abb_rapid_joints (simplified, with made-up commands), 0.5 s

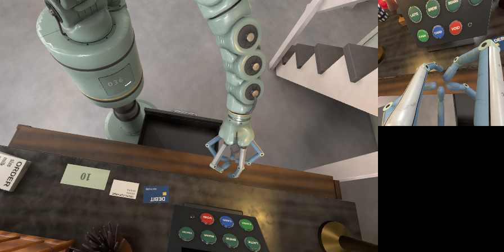R joints -11 19 -15 19 -37 11 -94, 661 112 256, 52 -33 -79, -78 20 -60, 9, tips 0 0 191, 15 -5 133, 9 13 133, -9 13 133, -15 -5 133. Torso joints 236. Camera 627 -88 866, -26 29 -92, 60 80 8
MoveAbsJ [-11.4,18.7,-15.0,19.5,-36.7,11.4,-93.9], v10, fine, tool0;
g_MoveTo 8.9;
Set_thumb [0.0,-0.1,191.4];
Set_index [15.3,-5.0,133.2];
Set_middle [9.4,12.9,133.4];
Set_ring [-9.4,12.9,133.4];
Set_little [-15.3,-5.0,133.2];
Set_torso [236.0];

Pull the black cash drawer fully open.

MoveAbsJ [-21.1,16.4,-23.1,24.8,-20.9,9.2,-62.4], v300, fine, tool0;
g_MoveTo 9.3;
Set_thumb [0.0,-0.4,191.9];
Set_index [15.0,-4.6,133.8];
Set_middle [9.8,12.7,134.1];
Set_ring [-9.8,12.7,134.1];
Set_little [-15.0,-4.6,133.8];
